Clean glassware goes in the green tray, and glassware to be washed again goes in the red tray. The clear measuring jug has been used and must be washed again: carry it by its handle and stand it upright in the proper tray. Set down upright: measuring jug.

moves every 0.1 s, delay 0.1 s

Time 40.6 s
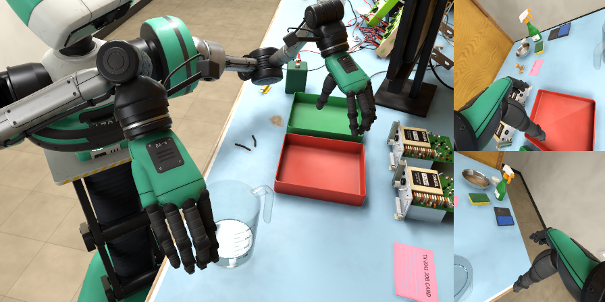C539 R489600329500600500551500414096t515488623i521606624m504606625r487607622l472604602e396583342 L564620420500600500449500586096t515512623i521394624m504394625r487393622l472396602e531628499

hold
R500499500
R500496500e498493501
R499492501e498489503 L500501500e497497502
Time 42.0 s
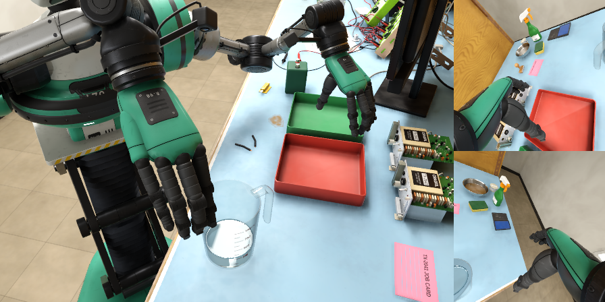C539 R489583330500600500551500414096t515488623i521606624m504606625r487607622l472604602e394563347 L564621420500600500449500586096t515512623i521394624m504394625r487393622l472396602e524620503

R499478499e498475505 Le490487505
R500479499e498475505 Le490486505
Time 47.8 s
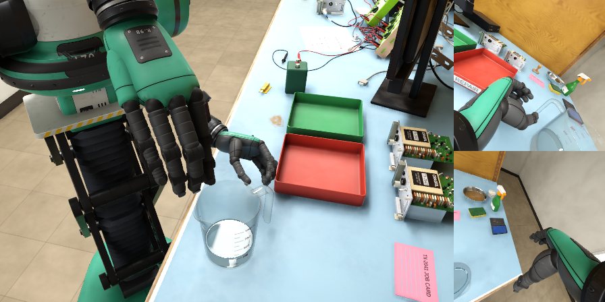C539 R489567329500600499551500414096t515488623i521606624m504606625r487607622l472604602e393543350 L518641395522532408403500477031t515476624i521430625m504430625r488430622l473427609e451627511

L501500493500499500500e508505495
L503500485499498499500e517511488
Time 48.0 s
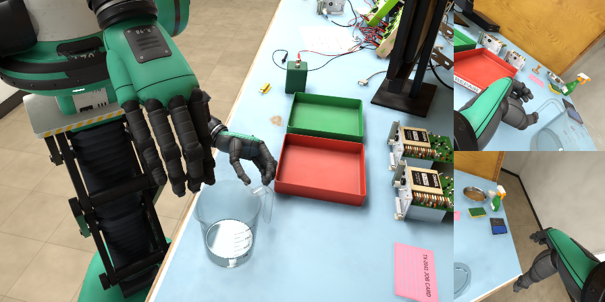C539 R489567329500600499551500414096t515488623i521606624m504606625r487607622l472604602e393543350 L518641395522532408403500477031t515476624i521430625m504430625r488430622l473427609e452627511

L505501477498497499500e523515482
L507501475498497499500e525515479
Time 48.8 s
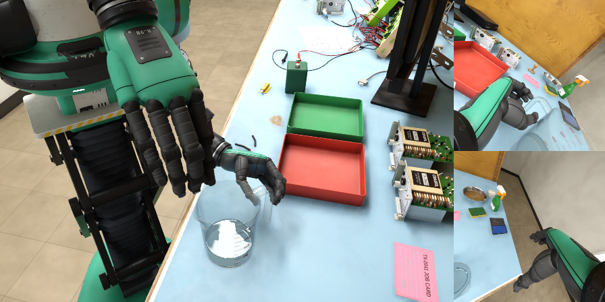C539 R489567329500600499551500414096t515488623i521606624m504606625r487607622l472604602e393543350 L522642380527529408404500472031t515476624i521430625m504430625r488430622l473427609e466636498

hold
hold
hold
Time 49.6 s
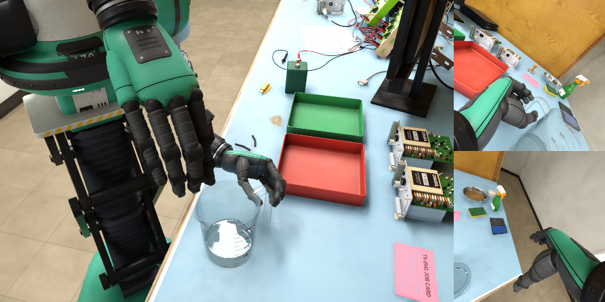C539 R489567329500600499551500414096t515488623i521606624m504606625r487607622l472604602e393543350 L522641379527529408404500472023t515472624i521435626m504435625r488435622l473432609e467636498

Lt500497500i500501500m500505500r500505500l500505500
L499500500t500497500m500502500r500505500l500505500
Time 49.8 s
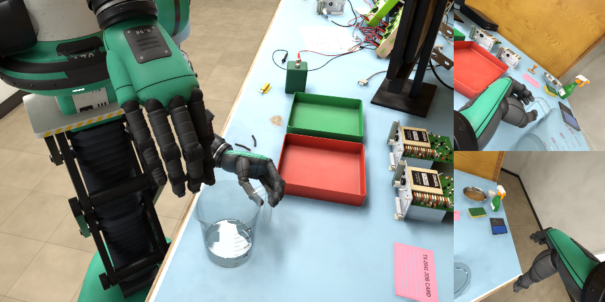C539 R489567329500600499551500414096t515488623i521606624m504606625r487607622l472604602e393543350 L522641380527529408404500472018t515470624i521438626m504438625r488438622l472436609e467636498

Lt500496500m500500499r500505500l500505500
Lt500496500m500499499r500503500l500505500
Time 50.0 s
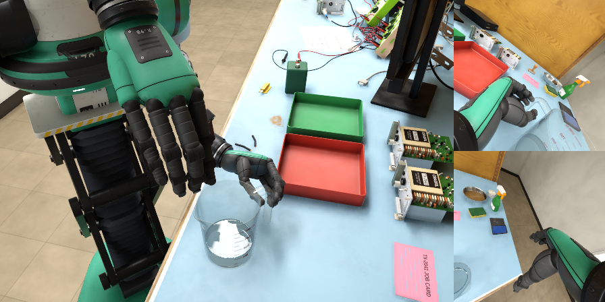C539 R489567329500600499551500414096t515488623i521606624m504606625r487607622l472604602e393543350 L522641380527529408404500472016t515469624i521438626m504439626r488441622l472439609e467636498

Lt500496500r500500499l500505500
Lt499496500r500500499l500505500
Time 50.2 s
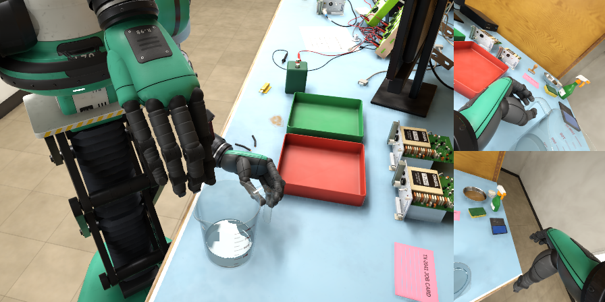C539 R489567329500600499551500414096t515488623i521606624m504606625r487607622l472604602e393543350 L522641380527529408404500472014t515467624i521437626m504438625r487442622l472441609e467636498

Lt499496500
Lt500496500
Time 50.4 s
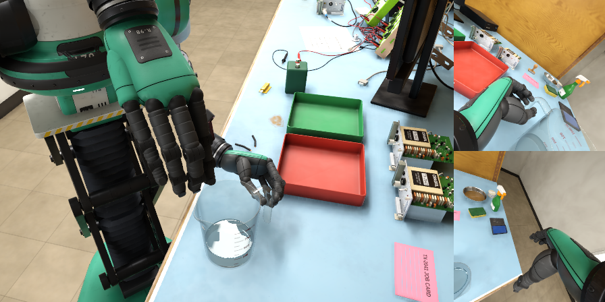C539 R489567329500600499551500414096t515488623i521606624m504606625r487607622l472604602e393543350 L522641380527529408404500472012t515464624i521437626m504438625r487441622l472445609e467636498

Lt500496500m500499500
Lt500496500
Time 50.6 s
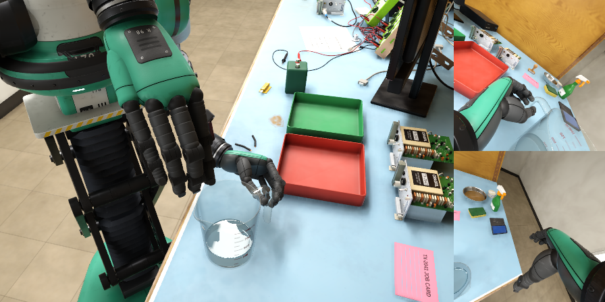C539 R489567329500600499551500414096t515488623i521606624m504606625r487607622l472604602e393543350 L522641380527529408404500472009t515462624i521437626m504437625r487441622l472447609e466636498

Lt500498500i500503499l500497500
Lt501490496i500509497m500503499r500502499l500494500
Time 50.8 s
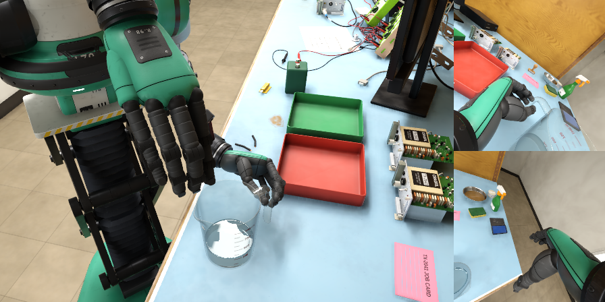C539 R489567329500600499551500414096t515488623i521606624m504606625r487607622l472604602e393543350 L522641380527529408404500472008t515460625i521437626m504437625r487440622l472447609e466636498

Lt503479490i499514495m500506498r501504499
Lt504472485i499518493m500508497r501505498
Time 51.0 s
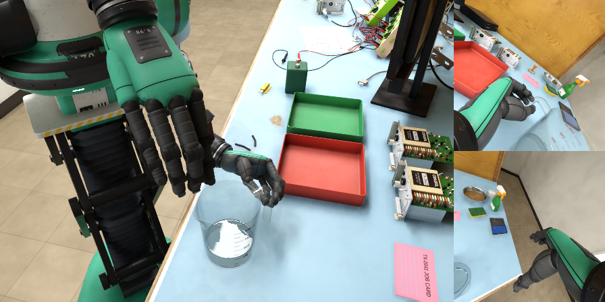C539 R489567329500600499551500414096t515488623i521606624m504606625r487607622l472604602e393543350 L522641380527529408404500472006t515458624i521438625m504438625r487441622l472443609e466636498

Li499517494
Lt503474487
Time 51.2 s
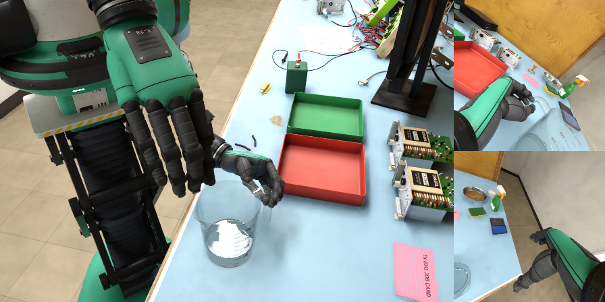C539 R489567329500600500551500414096t515488623i521606624m504606625r487607622l472604602e393543350 L522642379527529408404500472004t516457623i521439625m504439624r488441621l472441609e466636498

hold
hold
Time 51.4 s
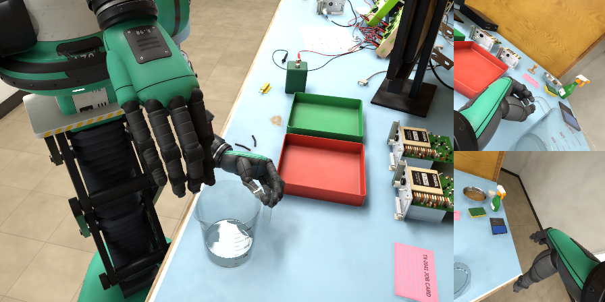C539 R489567329500600500551500414096t515488623i521606624m504606625r487607622l472604602e393543350 L522642379527529408404500472004t515457623i521439625m504439624r488441621l472441609e466636498

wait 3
L499499501
hold
hold
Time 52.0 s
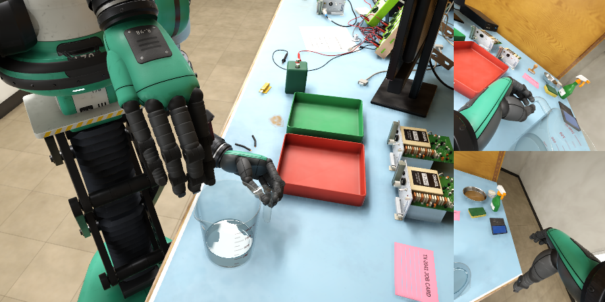C539 R489567329500600500551500414096t515488623i521606624m504606625r487607622l472604602e393543350 L522641380527529408404500472004t515457623i521439625m504439624r488441621l472441609e466636498

hold
L500496500499500503500
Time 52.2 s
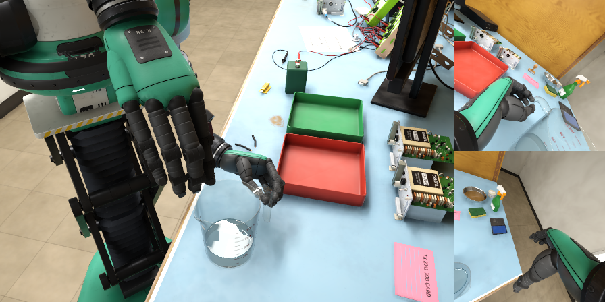C539 R489567329500600499551500414096t515488623i521606624m504606625r487607622l472604602e393543350 L522641380527529408404500472004t515457623i521439625m504439624r488441621l472441609e466636498

L500492500498500506500
L500486500498500508500
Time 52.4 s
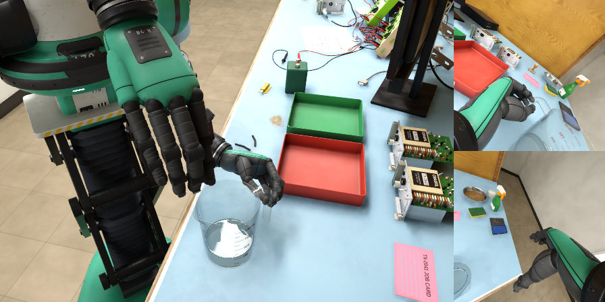C539 R489567329500600500551500414096t515488623i521606624m504606625r487607622l472604602e393543350 L522641380527529408404498471004t515458624i521440625m504439624r488441621l472441609e466636498

L500483501497501510500
L501481501497501512500
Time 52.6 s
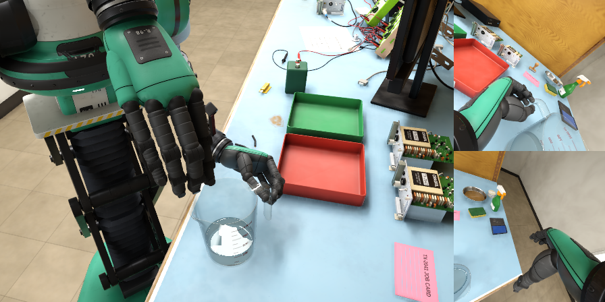C539 R489567329500600500551500414096t515488623i521606624m504606625r487607622l472604602e393543350 L522638380525530408405492471004t513459624i521441625m504438624r487438622l472441609e466636497

L500480501497500512500t506472486i499512495r501508497
L499480500498500510500t508472486i499510496
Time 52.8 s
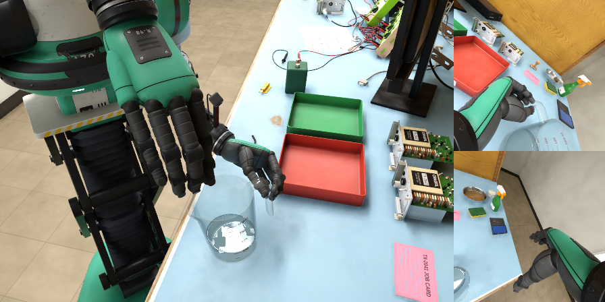C539 R489567329500600500551500414096t515488623i521606624m504606625r487607622l472604602e393543350 L522635380522530407405484472004t511460624i521443624m504438625r487435623l472441609e467636497

L499481500498500507500e507502495
L500483500t510471486i500509496e508502496
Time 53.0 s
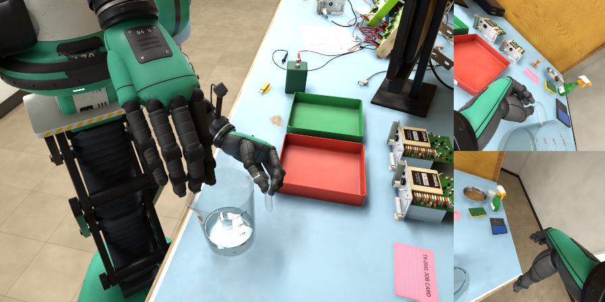C539 R489567329500600499551500414096t515488623i521606624m504606625r487607622l472604602e393543350 L522631380521530407407478472004t511459624i521443624m504438625r488435623l472441609e468637496

L500485500
L500491501499500501500
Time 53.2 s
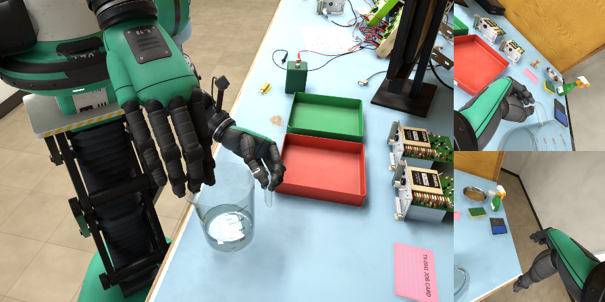C539 R489567329500600500551500414096t515488623i521606624m504606625r487607622l472604602e393543350 L522628380520530407407476472004t511459624i521443624m504438625r488435622l472441609e469637495

L500495501
L499498501499500502500t511471486i499509497r500510496
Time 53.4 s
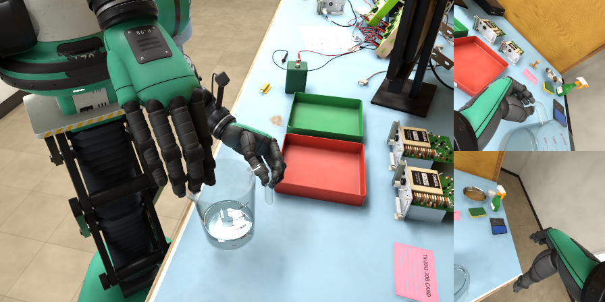C539 R489567329500600500551500414096t515488623i521606624m504606625r487607622l472604602e393543350 L522626380520530407407476472004t512459624i521443624m504438625r488435622l472441609e470637494

L499499500
hold
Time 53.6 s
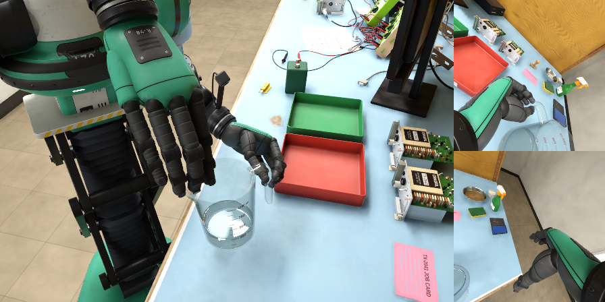C539 R489567329500600500551500414096t515488623i521606624m504606625r487607622l472604602e393543350 L522626380520530407407475472004t512460624i521443624m504438625r487435622l472441609e470637494

L503499503r501508497
L508497509
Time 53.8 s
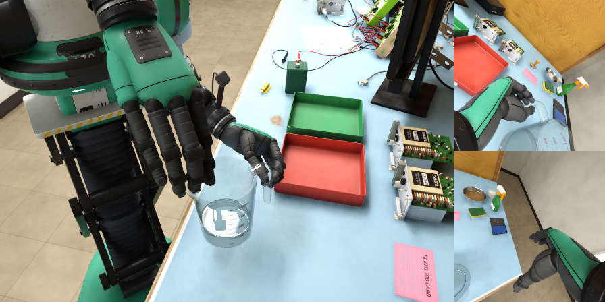C539 R489567329500600500551500414096t515488623i521606624m504606625r487607622l472604602e393543350 L522626380520530407407475472004t512459624i521442625m504438624r487436622l472441609e470637494

L515497515499500502500
L520497521499500503500t511471485r500508497
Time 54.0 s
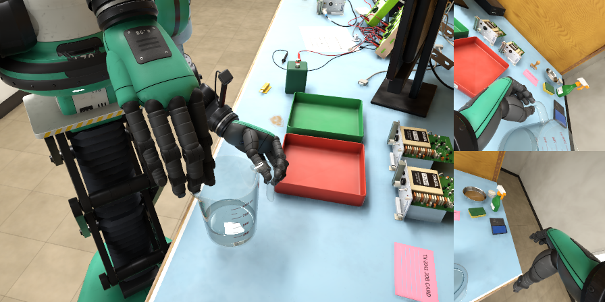C539 R489567329500600500551500414096t515488623i521606624m504606625r487607622l472604602e393543350 L524626382520530407407475472004t512459624i521443625m504438625r488435622l472441609e470637495

L526497526499500504500e513489523
L532497531500499505500e516486527
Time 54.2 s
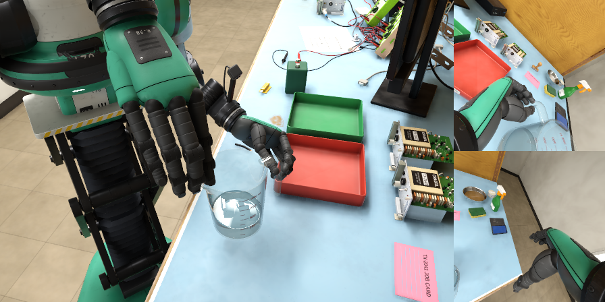C539 R489567329500600500551500414096t515488623i521606624m504606625r487607622l472604602e393543350 L528626386519530406408474473004t512459624i521442625m504438625r488435621l472441609e472635498

L536498535500499506500e517483529
L538498537499499506500e514481530
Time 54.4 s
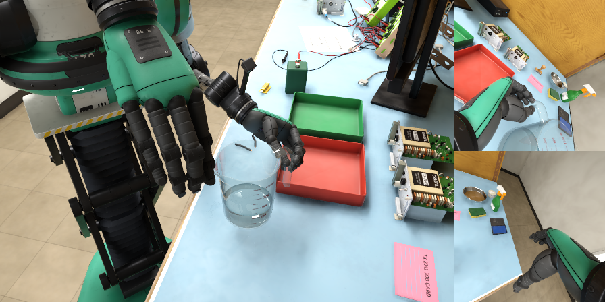C539 R489567329500600500551500414096t515488623i521606624m504606625r487607622l472604602e393542350 L535625392519531407409471472004t512459624i521442625m504438625r487435621l472441609e475633504

L538498538499499505500t512471485r500507498e512480530
L538497539e509478529
